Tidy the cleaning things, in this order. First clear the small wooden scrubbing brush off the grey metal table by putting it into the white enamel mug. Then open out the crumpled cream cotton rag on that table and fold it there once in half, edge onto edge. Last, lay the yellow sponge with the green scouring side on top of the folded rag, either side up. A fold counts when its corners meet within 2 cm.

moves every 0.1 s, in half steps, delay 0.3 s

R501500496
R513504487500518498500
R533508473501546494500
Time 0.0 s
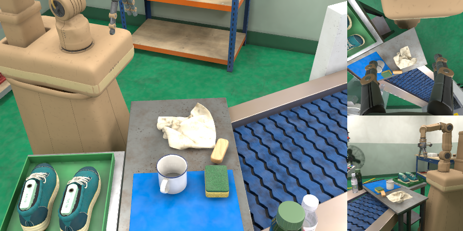C541 R458626506500600500537500593106t500437622i510562623m490562623e412566532

R547510464502564492500
R550512462502568492500
R550512462502568490500
R548510462503568488500
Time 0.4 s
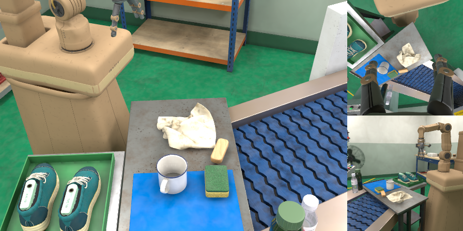C541 R464628501503600500563497578106t500437622i510562623m490562623e417566529

R548512462503568486500
R550512462503568486500
R550510462506568485500
R550510460506568485500
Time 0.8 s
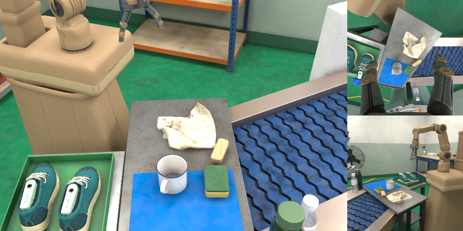C541 R474630493511599499593490536106t500437622i510562623m490562623e425568523

R548512460508568483500
R550512462508566481500
R550510462510566482500
R550510462512566482500
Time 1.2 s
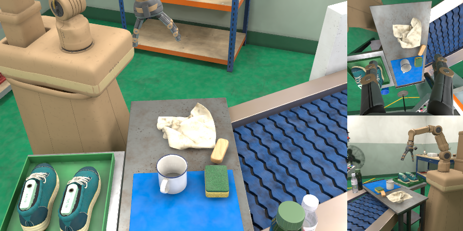C541 R486633485520598496597480484106t500437622i510562623m490562623e432572518

R548512462513566480500
R548512462513564480500
R550510462515564479500
R550510462516564477500
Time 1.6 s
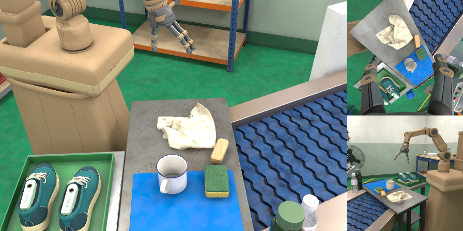C541 R496636476529595492573472437106t500437622i510562623m490562623e438576513

R548512462518562475500
R547512464520562474500
R550510462520562474500
R550510462520560474500
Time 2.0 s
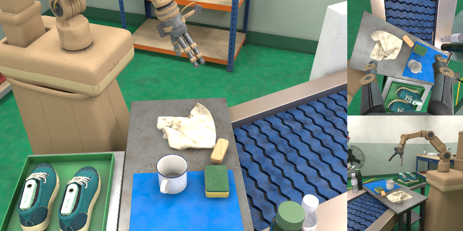C541 R507638468540591488530474408106t500437622i510562623m490562623e443582508

R549512464523558470500
R549512464524558468500
R535508471518542477500
R515502487509518490500
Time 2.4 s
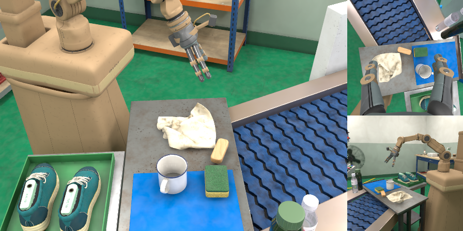C541 R518641460550585482482490402106t500437622i510562623m490562623e448590503

hold
hold
hold
hold
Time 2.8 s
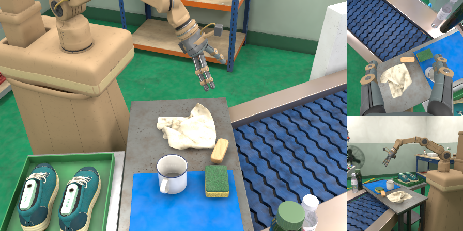C541 R523642457554581479463501407106t500437622i510562623m490562623e450594502

hold
R500506498e500506500
R500516498e500516500
R500526498e500526500
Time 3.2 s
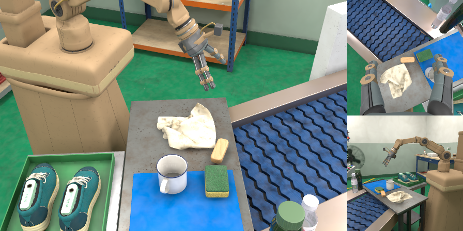C541 R523642457555581479463501407106t500437622i510562623m490562623e450594502

R500536500e500532502
R500544500e500536502
R498546498e500538500
R498542498e500538500
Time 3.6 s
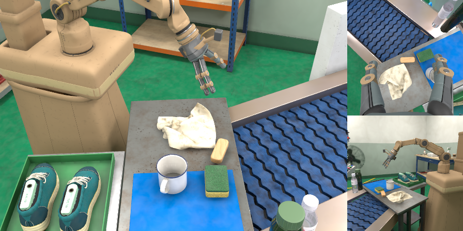C541 R523647457555581479463501407106t500437622i510562623m490562623e450599502

R500536500e500538502
R500536500e500538502
R498536498e500538500
R498538498e500538500
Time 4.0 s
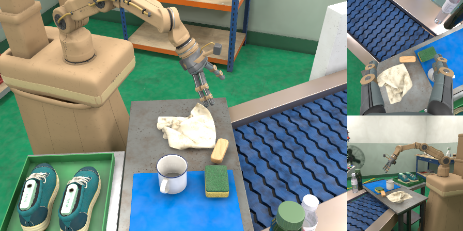C541 R523657457555581479463501407106t500437622i510562623m490562623e450608502

R500538498e500538500
R500536500e500536500
R500536500e500536502
R500538498e500538500
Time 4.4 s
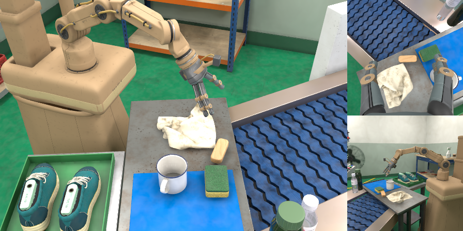C541 R523666457555581479463501407106t500437622i510562623m490562623e450616502

R498538498e500536500
R498536498e498536502
R500536500e500538502
R500538500e500538500
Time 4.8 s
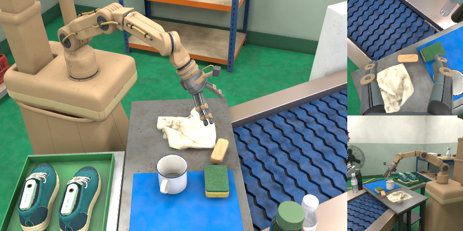C541 R523674457555581479463501407106t500437622i510562623m490562623e450625502

R500538498e500538500
R500536498e500536500
R498532500e500534502
R498536500e498536502
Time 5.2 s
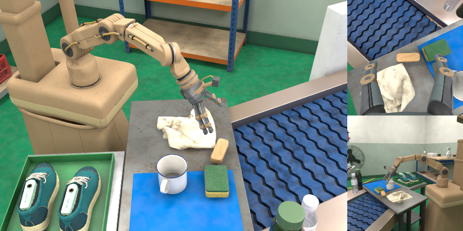C541 R523682457555581479463501407106t500437622i510562623m490562623e450633502

R500538498e500540500
R500534498e500538500
R500526500e500536502
R500516500e500526502
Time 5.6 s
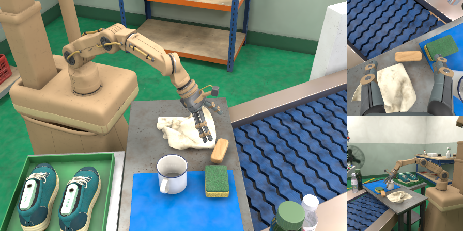C541 R523691457555581479463501407106t500437622i510562623m490562623e450641502

R498508498e500510500
R498502498
hold
hold
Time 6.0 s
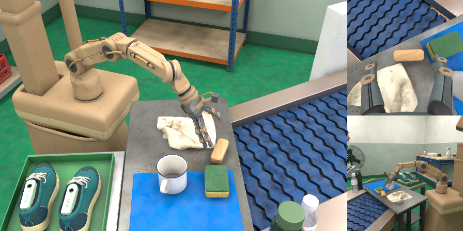C541 R523694457555581479463501407106t500437622i510562623m490562623e450647502

R511526488498500498500t500502500i500498500m500498500
R521550478497500495500t500504502i500497501m500497501
R519556480497500495500t500502500i500498500m500498500
R513550487t500504501i500497501m500497501
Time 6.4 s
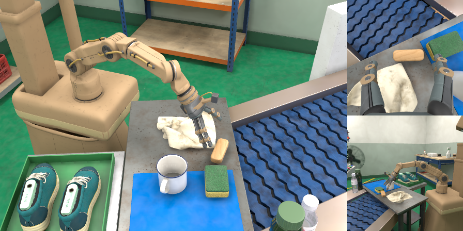C541 R524696456555581478463500407106t500437622i510562623m490562623e451648501

R508544492498500498500t500500499i500500499m500500499
R505540495t500502501i500498501m500498501
R500524498t500498499i500501499m500501499
hold
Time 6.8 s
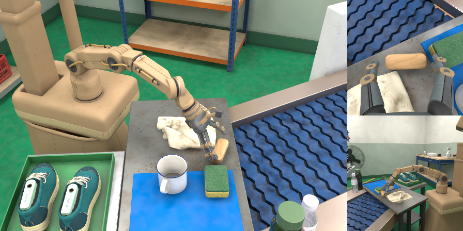C541 R527708453557579477463500407104t500441623i510559624m490559624e454656499

R500500500
hold
Rt500503500i500497500m500497500
Rt500505500i500495500m500495500
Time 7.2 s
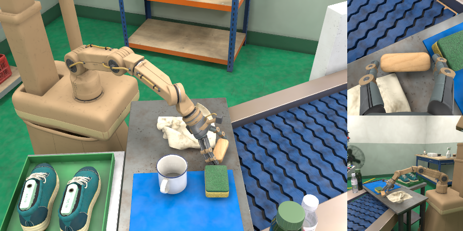C541 R527711453557579477463500407106t500439622i510559623m490559623e454657498

Rt500505500i500495500m500495500
Rt500504500i500495500m500495500
Rt500503500i500495500m500495500
Ri500495500m500495500
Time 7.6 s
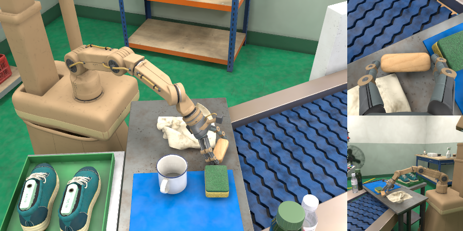C541 R528711453557579477463500407097t500444623i510555623m490555623e454657499

Rt500499500i500499500m500499500
Rt500504502i500498501m500498501
Rt500509502i500495501m500495501
Rt500512502i500492501m500492501
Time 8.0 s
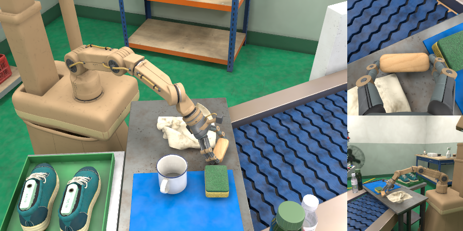C541 R528711453557579477463500407093t500444622i510551623m490551623e454657499

Ri500492501m500492501
Rt500511501i500490501m500490501
Rt500511501
hold
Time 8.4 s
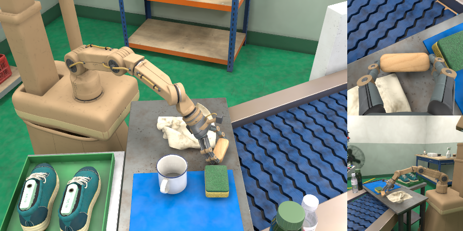C541 R528711453557579477463500407090t500446623i510551623m490551623e454657499

Ri500491501
R498496500
R492478506
R483462512
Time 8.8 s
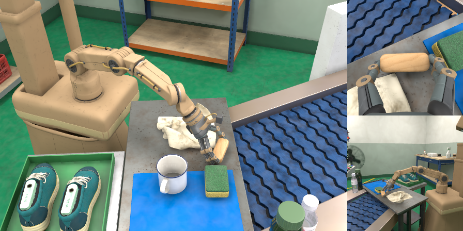C541 R528711453557579477463500407090t500446623i510551623m490551623e454657499

R466464513
R448476511
R430484511
R415486511
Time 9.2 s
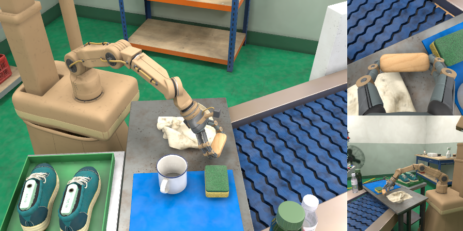C541 R523705455557578477463500407090t500446623i510551623m490551623e451648501

R410490508
R409496502
R410504492
R409510485
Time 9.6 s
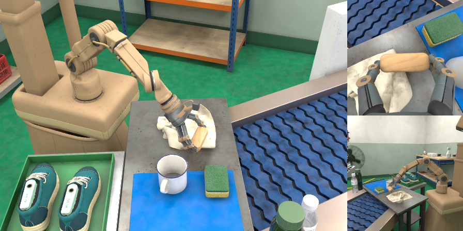C541 R506701457558578476463499407090t500446623i510551623m490551623e439634505

R414514482
R424516481
R444520485
R463524490
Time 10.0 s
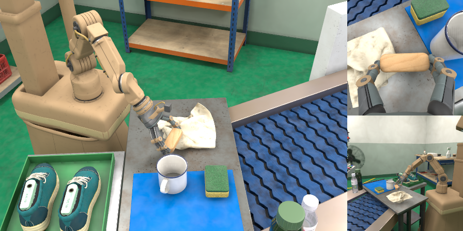C541 R486703455558578476463500407090t500446623i510551623m490551623e429629505

R481532494
R493536496t500509502i500493501m500493501
R498524498t500503500i500498500m500498500
Rt500499500i500501500m500501500
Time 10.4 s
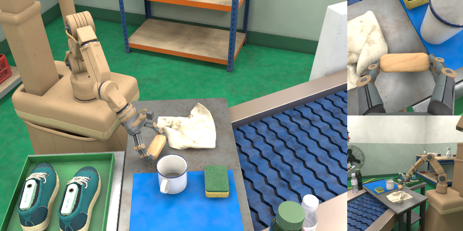C541 R477708453558578476463500407090t500446623i510551623m490551623e426629503

R500500500t500499500i500501500m500501500
Rt500498500i500502500m500502500
Rt500498500i500502500m500502500
Rt500495500i500506500m500506500
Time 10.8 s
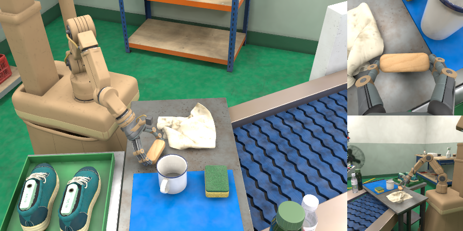C541 R477711453557579476463499407094t500444622i510552623m490552623e427630501

Rt500495501i500507501m500507501
Rt500495500i500508500m500507500
Rt500497500m500504500
R500496498m500502500
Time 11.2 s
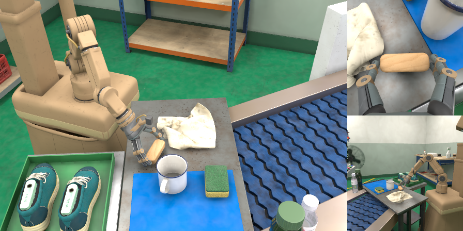C541 R477711453557579476463499407105t500439622i510558623m490558623e427630501

R498470500
R496446501t500503500i500497500m500497500
R495452503500496502500t500509500i500491500m500491500
R498470502499490506500t500512500i500488500m500489500
